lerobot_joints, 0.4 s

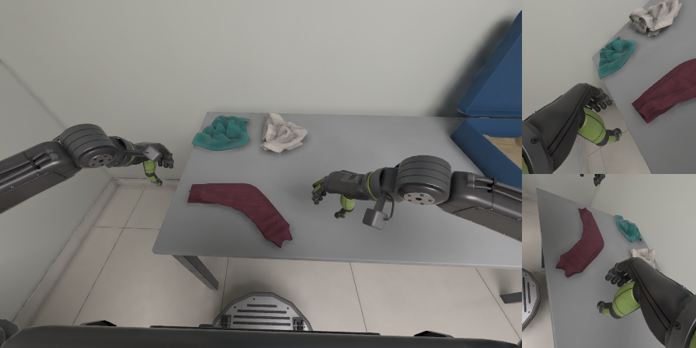R joints 60 70 -65 138 67 -60 23, 358 -166 895, 0 1 -100, 71 71 1, 46, tips 15 16 125, 21 77 126, 4 77 125, -13 78 122, -28 80 110. L joints 61 74 -63 122 57 -66 45, 458 302 899, 0 0 -100, -100 9 0, 51, tips 15 -14 124, 21 -80 125, 4 -80 125, -13 -80 122, -28 -83 110. Torso joints 367. Base. Head 1 50. Camera 98 2 1332, 64 2 -77, 3 -100 0
{"right_j1.pos": 59.6, "right_j2.pos": 69.6, "right_j3.pos": -64.9, "right_j4.pos": 137.7, "right_j5.pos": 66.7, "right_j6.pos": -60.0, "right_j7.pos": 23.4, "right_grip.pos": 48, "right_thumb_x.pos": 14.6, "right_thumb_y.pos": 16.5, "right_thumb_z.pos": 124.7, "right_index_x.pos": 21.1, "right_index_y.pos": 76.9, "right_index_z.pos": 125.6, "right_middle_x.pos": 3.6, "right_middle_y.pos": 77.2, "right_middle_z.pos": 125.5, "right_ring_x.pos": -13.0, "right_ring_y.pos": 77.9, "right_ring_z.pos": 121.7, "right_little_x.pos": -28.0, "right_little_y.pos": 79.8, "right_little_z.pos": 109.6, "left_j1.pos": 60.5, "left_j2.pos": 74.0, "left_j3.pos": -62.6, "left_j4.pos": 121.5, "left_j5.pos": 57.4, "left_j6.pos": -65.6, "left_j7.pos": 45.1, "left_grip.pos": 53, "left_thumb_x.pos": 15.2, "left_thumb_y.pos": -13.9, "left_thumb_z.pos": 124.2, "left_index_x.pos": 20.9, "left_index_y.pos": -80.0, "left_index_z.pos": 125.2, "left_middle_x.pos": 3.7, "left_middle_y.pos": -80.5, "left_middle_z.pos": 125.4, "left_ring_x.pos": -12.7, "left_ring_y.pos": -80.5, "left_ring_z.pos": 121.8, "left_little_x.pos": -27.7, "left_little_y.pos": -83.3, "left_little_z.pos": 109.6, "t1.pos": 367.3, "forward.pos": 0.0, "left.pos": 0.0, "turn_left.pos": 0.0, "pan.pos": 1.5, "tilt.pos": 49.9}

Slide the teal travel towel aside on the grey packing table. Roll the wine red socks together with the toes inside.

{"right_j1.pos": 56.8, "right_j2.pos": 65.3, "right_j3.pos": -66.4, "right_j4.pos": 141.3, "right_j5.pos": 56.4, "right_j6.pos": -62.5, "right_j7.pos": 33.6, "right_grip.pos": 48, "right_thumb_x.pos": 14.8, "right_thumb_y.pos": 16.2, "right_thumb_z.pos": 124.7, "right_index_x.pos": 21.1, "right_index_y.pos": 76.3, "right_index_z.pos": 125.6, "right_middle_x.pos": 3.7, "right_middle_y.pos": 76.7, "right_middle_z.pos": 125.5, "right_ring_x.pos": -13.0, "right_ring_y.pos": 78.1, "right_ring_z.pos": 121.7, "right_little_x.pos": -28.0, "right_little_y.pos": 80.0, "right_little_z.pos": 109.6, "left_j1.pos": 60.5, "left_j2.pos": 74.0, "left_j3.pos": -62.6, "left_j4.pos": 121.4, "left_j5.pos": 57.4, "left_j6.pos": -65.6, "left_j7.pos": 45.1, "left_grip.pos": 54, "left_thumb_x.pos": 15.4, "left_thumb_y.pos": -14.1, "left_thumb_z.pos": 124.2, "left_index_x.pos": 20.8, "left_index_y.pos": -79.3, "left_index_z.pos": 125.2, "left_middle_x.pos": 3.7, "left_middle_y.pos": -80.4, "left_middle_z.pos": 125.4, "left_ring_x.pos": -12.7, "left_ring_y.pos": -80.0, "left_ring_z.pos": 121.9, "left_little_x.pos": -27.6, "left_little_y.pos": -83.3, "left_little_z.pos": 109.6, "t1.pos": 367.2, "forward.pos": -0.1, "left.pos": -0.1, "turn_left.pos": 0.0, "pan.pos": 1.5, "tilt.pos": 50.0}
